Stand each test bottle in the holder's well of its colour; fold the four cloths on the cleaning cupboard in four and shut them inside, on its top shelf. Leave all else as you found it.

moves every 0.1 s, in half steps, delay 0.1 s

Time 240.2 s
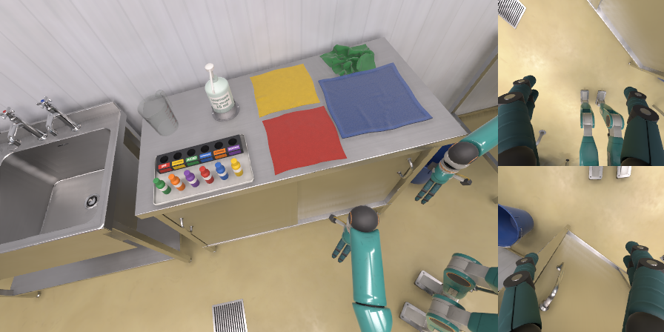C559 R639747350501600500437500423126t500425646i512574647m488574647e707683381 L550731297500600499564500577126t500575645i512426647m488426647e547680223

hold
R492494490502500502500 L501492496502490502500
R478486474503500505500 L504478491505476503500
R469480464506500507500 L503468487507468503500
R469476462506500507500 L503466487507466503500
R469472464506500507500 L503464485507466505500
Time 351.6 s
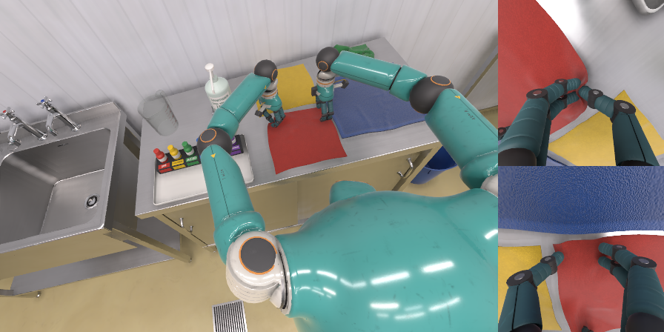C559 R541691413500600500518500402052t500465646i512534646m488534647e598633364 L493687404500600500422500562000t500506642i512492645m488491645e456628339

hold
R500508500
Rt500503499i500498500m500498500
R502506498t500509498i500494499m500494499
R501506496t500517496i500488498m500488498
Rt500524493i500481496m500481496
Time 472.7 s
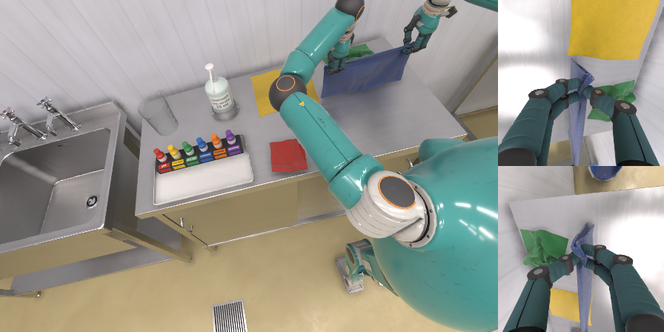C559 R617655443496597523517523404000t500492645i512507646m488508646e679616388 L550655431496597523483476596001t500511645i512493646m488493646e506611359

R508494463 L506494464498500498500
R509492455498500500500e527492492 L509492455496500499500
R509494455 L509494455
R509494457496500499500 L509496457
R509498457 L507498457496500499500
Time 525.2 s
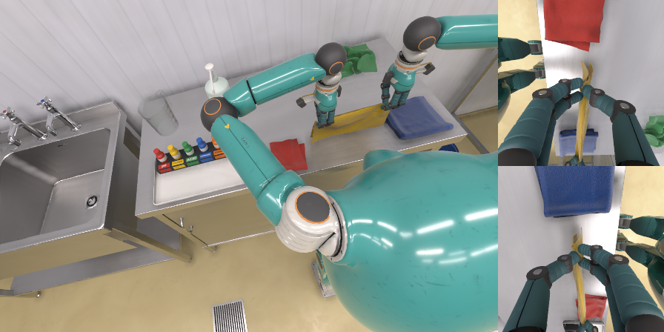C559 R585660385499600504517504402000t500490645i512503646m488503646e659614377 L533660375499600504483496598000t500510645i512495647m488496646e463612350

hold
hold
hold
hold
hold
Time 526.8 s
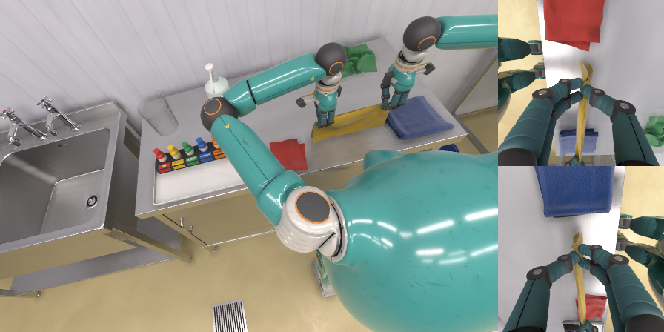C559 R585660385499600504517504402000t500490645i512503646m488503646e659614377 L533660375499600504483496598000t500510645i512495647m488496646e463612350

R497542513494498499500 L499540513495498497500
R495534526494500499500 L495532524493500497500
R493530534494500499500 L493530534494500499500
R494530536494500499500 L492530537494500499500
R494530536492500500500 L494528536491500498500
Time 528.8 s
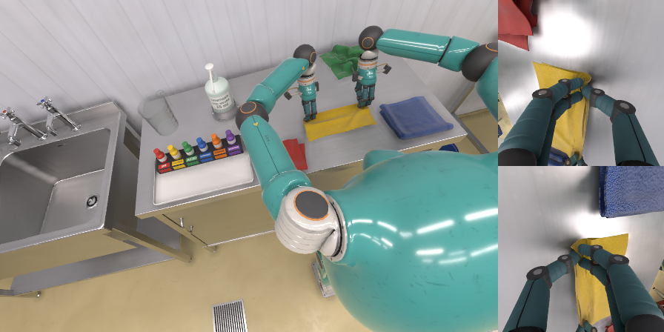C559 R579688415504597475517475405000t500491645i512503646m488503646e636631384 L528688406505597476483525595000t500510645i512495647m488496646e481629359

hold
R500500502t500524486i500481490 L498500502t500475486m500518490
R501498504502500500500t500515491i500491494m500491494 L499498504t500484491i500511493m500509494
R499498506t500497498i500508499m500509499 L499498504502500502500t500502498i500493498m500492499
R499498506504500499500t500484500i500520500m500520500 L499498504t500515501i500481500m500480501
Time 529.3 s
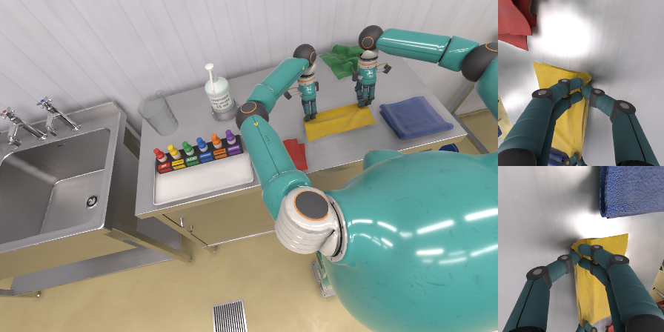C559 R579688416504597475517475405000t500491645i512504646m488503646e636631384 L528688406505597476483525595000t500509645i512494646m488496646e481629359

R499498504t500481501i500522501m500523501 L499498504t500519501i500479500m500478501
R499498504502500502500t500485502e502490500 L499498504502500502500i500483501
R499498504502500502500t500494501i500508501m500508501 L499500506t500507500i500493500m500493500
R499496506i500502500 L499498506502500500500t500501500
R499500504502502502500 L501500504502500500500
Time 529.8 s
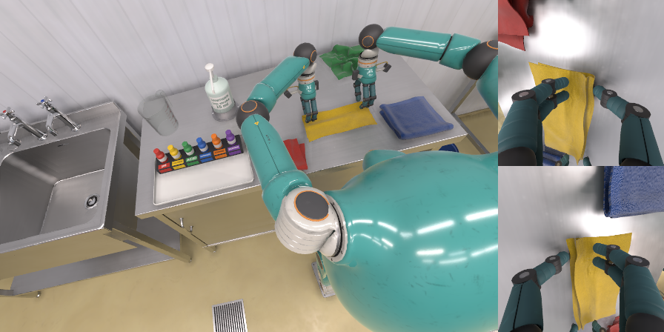C559 R579688417504597478517478404035t500473645i512526647m488525646e636629384 L527688408504597478483523596036t500527645i512474646m488474647e482628359

R499498504 L499498504
R501498504504500499500 L499498504502500502500
R499498504 L499498504504500501500
hold
R500500502
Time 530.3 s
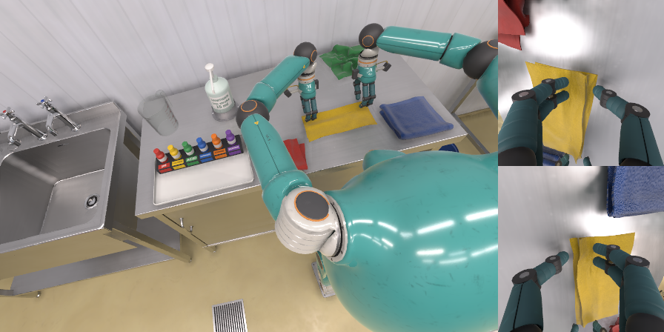C559 R579687418504598480517480404035t500473645i512525646m488526647e636629384 L527687409504598480483520596035t500527645i512474646m488474647e482628359

hold
hold
R500472502509500502500t500496500i500504500m500504500 L500472502506500501500t500505500i500496500m500495500
R498446502515502505500t500493500i500508500m500507500 L499448504513502503500t500507500i500493500m500493500
R500448498515508505500i500507500m500507500 L501448504513508503500t500507500
R501470494513514501500 L505470503508514500500m500496500
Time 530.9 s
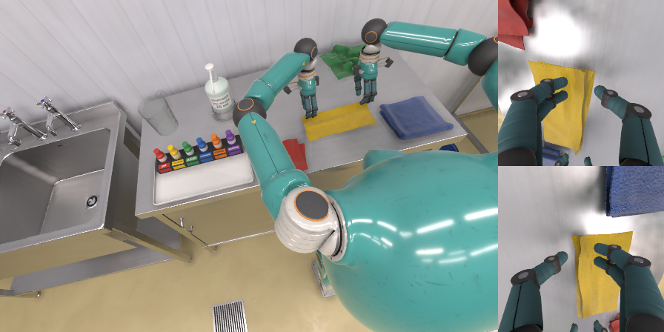C559 R579681419502599486517486402042t500470646i512529647m488528647e639626384 L527682410503599485483515597042t500530645i512471646m488471647e479624359

R499484488508522500500 L505482505506524499500
R498486480508530500500 L507486505503530497500
R499488469509534502500 L510488500502532498500
R498490464507534503500 L512490499502532498500
R497492458506532501500 L514492499502534498500
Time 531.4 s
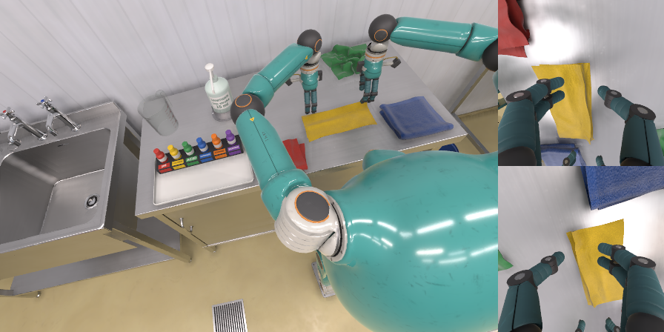C559 R579676415499600496494496400050t500466645i512533646m488533647e645623383 L529676410501599490505510599050t500534645i512467646m488467647e480621359

R494494456506532501500 L512494499501534496500
R492496457507534503500e516492497 L514496499501532496500
R491496459507534503500 L516496499502532498500
R488496464506532501500 L516496500502532498500
R487496468506532501500 L516496500502532498500
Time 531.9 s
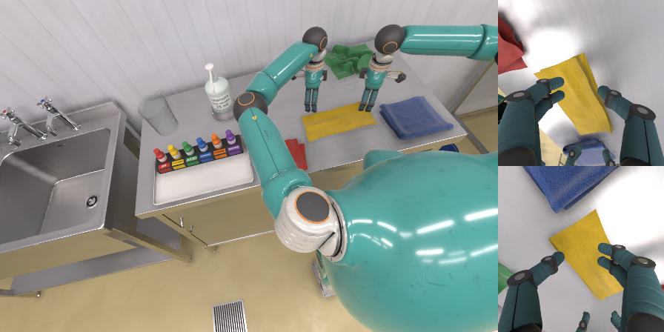C559 R577674403498600504464503407050t500466645i512533646m488533647e650622381 L533674410501600491536508593050t500534645i512467646m488467647e482621360

R484500473505534503500 L516500500499532496500
R483500477503534505500 L516500500499532496500
R483500479501532506500 L519500502497532497500
R482502482502532508500 L521500502498534498500
R482502483502534508500 L521502502498534498500
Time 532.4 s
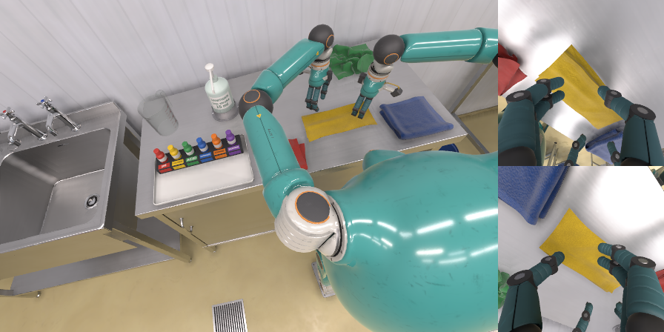C559 R572674396497600509437505422050t500466645i512533646m488533647e648622382 L537674410502599489563507578050t500534645i512467646m488467647e486620361

R482502483501534506500 L523502503497532497500
R480502484501532506500 L523502503497532497500
R479502486502532508500 L525502503499532496500
R477504487502534508500 L525504503499532496500
R475504489502534508500 L527504502497532497500
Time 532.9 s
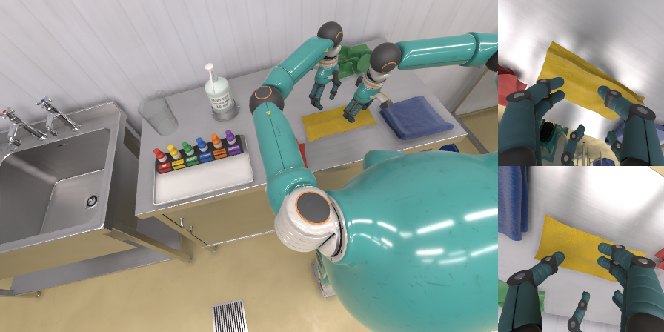C559 R567674392494599513416502446050t500466645i512533646m488533647e645624383 L544674411501599487584507554050t500534645i512467646m488467647e493621363

R473506490502532508500 L529506502497534497500
R474506491501532506500 L529506504497534497500
R472508494501534506500 L529506504498532498500
R474506495501530506500e476500503 L527506502500530498500
R483504498501518504500 L519506502500518498500
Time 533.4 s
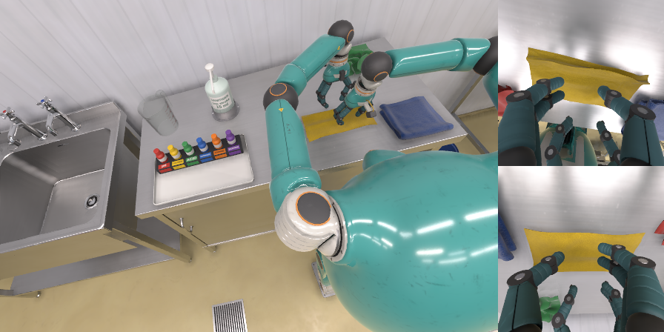C559 R560676390492598517403497475050t500466645i512533646m488533647e638626384 L551676411499599484596505526050t500534645i512467646m488467647e503621364

hold
hold
R500500500500500502500 L498500500500500500500
hold
hold
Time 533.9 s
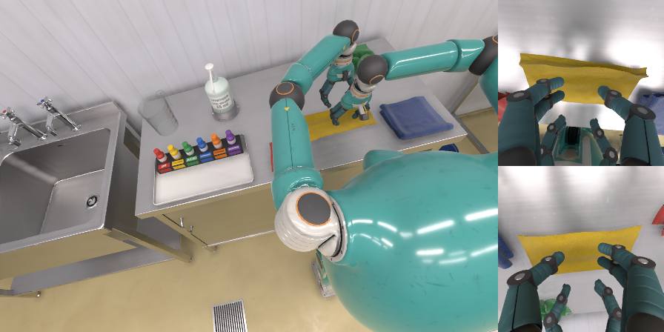C559 R557676390492598518402495483050t500466645i512533646m488533647e637626384 L554677411499599483598504518050t500534645i512467646m488467647e506621364

R498512502502500500500 L500512500
R497524505 L500524500498500500500
R497530507504500499500 L498530500
R497528507504500501500 L498526502498500498500
R497528507 L498526500
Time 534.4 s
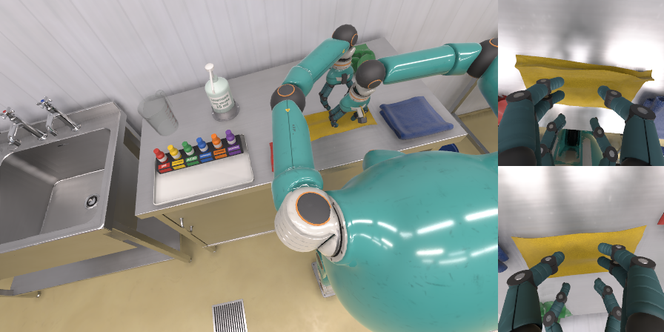C559 R557681391492598520402495483050t500466645i512533646m488533647e636628384 L553681411498598482598505518050t500534645i512467646m488467647e506623364

R497528507502500502500 L498528500
R497528507504500501500 L498530500498500500500
R497526507504500501500 L498526500
R499516504 L500516500
hold
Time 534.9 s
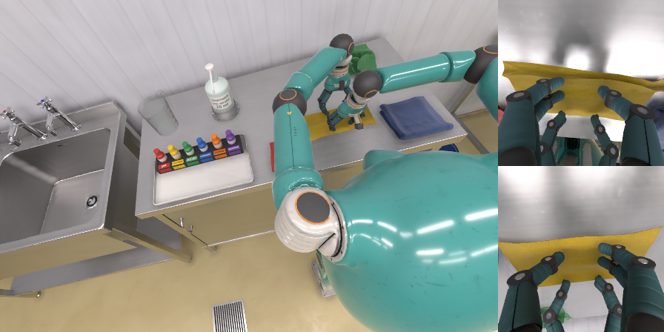C559 R556688393491597523402495482050t500466645i512533646m488533647e636633384 L553688411499598481598505517050t500534645i512467646m488467647e507627364

hold
hold
L500502500i500499501
R500502500
R498506502 L500504500
R498508502 L500506500
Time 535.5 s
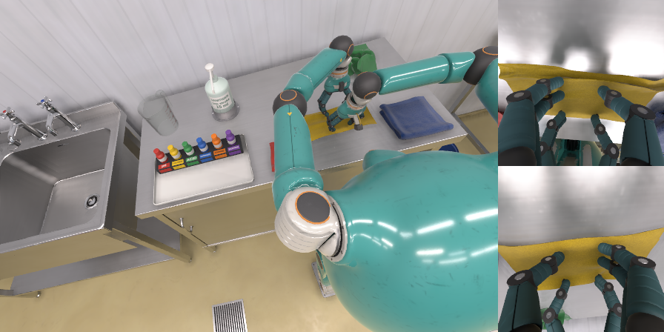C559 R556689393491597523402495482050t500466645i512533646m488533647e636633384 L553689411499598481598505518050t500534645i512466647m488467647e507628364

R500506500 L500506498i500501500
R500506500 L500506498
R498506502 L500506498
R498508502 L500506500
L500506500
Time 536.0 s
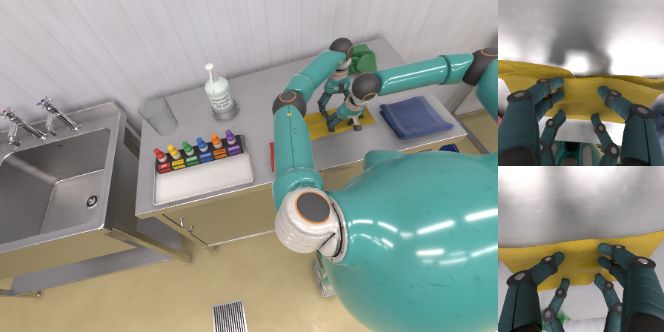C559 R556690393491597523402495482050t500466645i512533646m488533647e636634383 L553690411499598481598504518050t500534645i512467647m488467647e507628364

hold
Rt500504500i500496500m500496500 L500506500t500496500i500505500m500504500
Rm500495500 Lt500495500m500505500
Rt500505500i500495500m500495500 Li500505500m500505500
R500506500i500495500m500495500 L498506500t500495500i500505500m500505500
Rt500505500m500495500 Lt500496500i500505500m500505500
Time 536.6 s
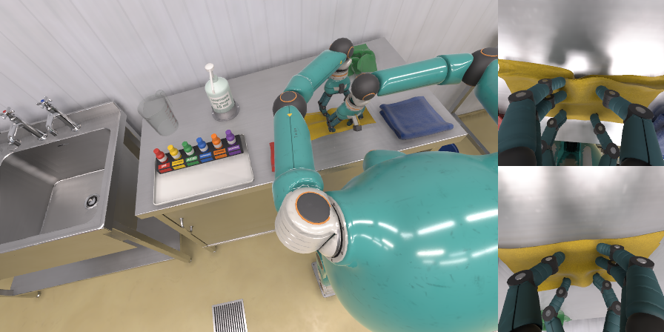C559 R556690393491597523402495482045t500467645i512530646m488529647e636634383 L553690411499598481598504518043t500531645i512470647m488471647e507628364

Rt500505500i500496500m500495500 L498504500t500496500i500505500m500505500
Ri500496500m500495500 Lt500496500i500505500m500505500
Rt500505500i500496500m500495500 Lt500496500i500505500m500505500
Ri500496500m500495500 Lt500496500m500505500
Rt500505500i500496500m500495500 Lt500496500i500504500m500505500
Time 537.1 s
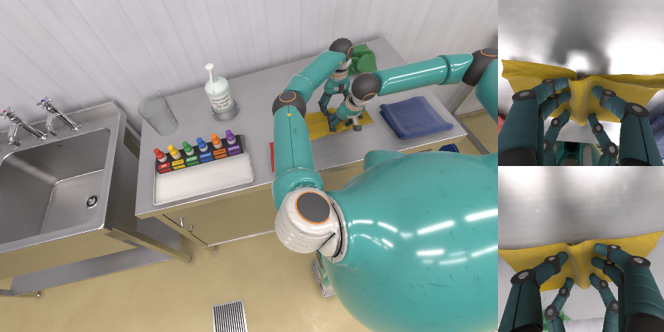C559 R556690393491597523402495482034t500472645i512526646m488522647e636634384 L553690411499598481598504518031t500525645i512475646m488478647e507629364

Rt500504500i500496500m500495500 Lt500496500i500504500m500505500
Rt500504500i500496501m500495500 Lt500496501i500504501m500505500
Rt500504500i500496501m500495500 Lt500496501i500504501m500505500
Rt500504500i500496501m500495500 Lt500496500i500504500m500505500
Rt500504500i500496500m500495500 Lt500494500i500505500m500505500
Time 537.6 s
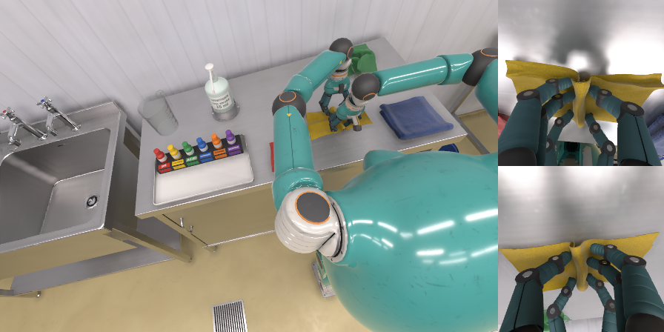C559 R556690393490597523402494482023t500478645i512521646m488515647e636634383 L553690411499598481598504518020t500519646i512480646m488485647e507628364

Rt500504500i500495500m500495500 L500506502t500494500i500505500m500505500
R502508502t500504500m500494500 Lt500495500m500506500
Rt500505500i500496500m500494499 L500506500t500495500i500504501m500506500
Rt500505500i500497501m500494500 Lt500494500i500504501m500506500
Rt500505500i500497501m500494499 Li500505500m500507499
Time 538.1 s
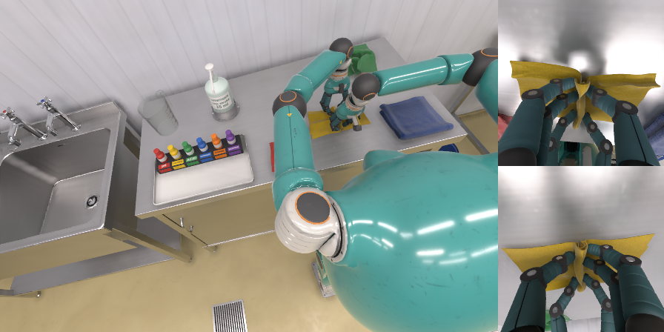C559 R556690393490597523402494482012t500483646i512515646m488509647e636634383 L553690411499598481598504518008t500513646i512485646m488491647e507628364

Rt500506500i500497501m500493499 Lt500493499i500505500m500507499
Rt500501499i500496500m500496498 Lt500498499i500506500m500507499
Ri500495500 Lt500496498i500501499m500504498
R502508500i500495500 L498506502t500486494i500509497m500511495
Lt500476488i500515493m500518490
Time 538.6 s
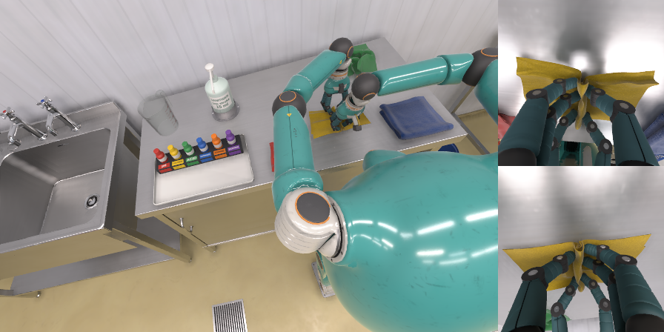C559 R556690393490597523402494482009t500483646i512511646m488508648e636634383 L553690411499598481598504518003t500512647i512488647m488495648e507628364

Ri500496501m500497499 Lt500471483i500520490m500523487
Rt500502499 L500504500i500519491
Ri500496500
Ri500496500
Rt500501499i500496500 L500506502
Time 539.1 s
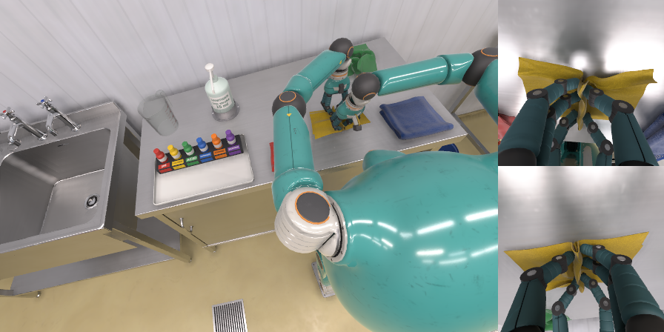C559 R556690393490597523402494482008t500482646i512506646m488508648e636634383 L553690411499598481598504517000t500509646i512491645m488495647e507629364

Rt500501500i500496501
R502510500t500510496i500495497m500491496
Rt500520491i500489493m500484492
Rt500528486i500483490m500478488
Ri500485492 L498508500
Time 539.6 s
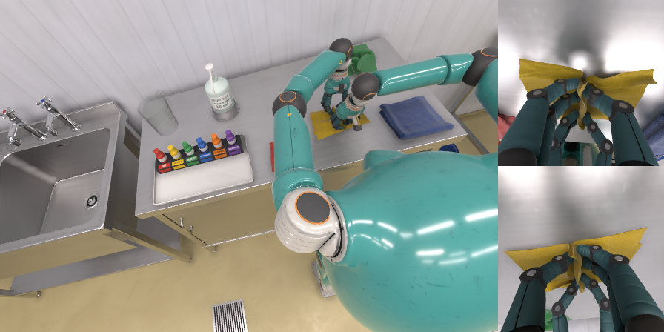C559 R556690393490597523402494482003t500483645i512501644m488506646e636634383 L553690411499598481598504517000t500509646i512491645m488495647e507629364

Rm500481490 L498506500
hold
R502508498
hold
hold
R500508500
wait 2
R501490496 L499488504
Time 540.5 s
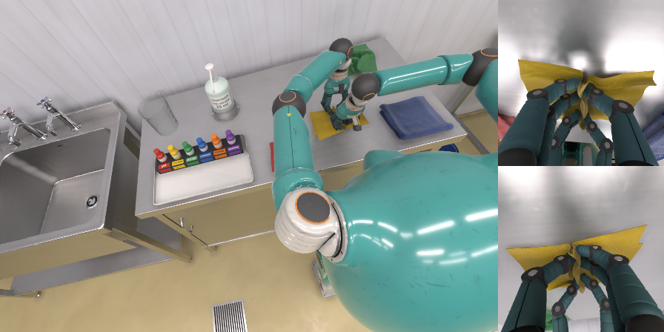C559 R556691394490597523402494482000t500486644i512501644m488503645e636634383 L553690411499598481598504517000t500509646i512491645m488495647e507629364

R501470494 L499468504
R501456496 L499454506
R501454494 L497452505
R501456494500498498500 L497454505500496500500
R503456495500494498500 L497454505500494500500
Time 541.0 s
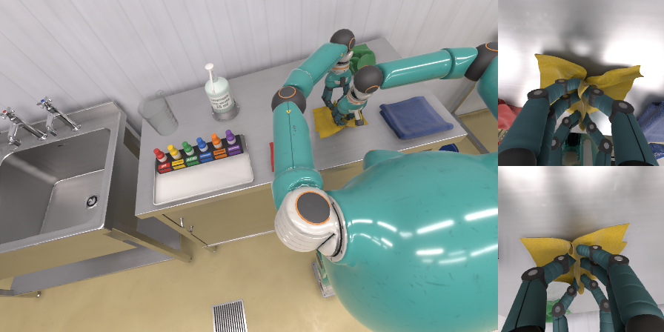C559 R556682393490597524402494482000t500486644i512501644m488503645e636630384 L553682411499598480598504517000t500509646i512492645m488495647e507624364

R503456495498492500500 L495454505500492500500
R503456495498492500500 L495454503500492500500
R503456495498490498500 L493454504500488500500
R501456496498486498500 L490454502502484502500
R502456498500478500500 L486456501500478502500
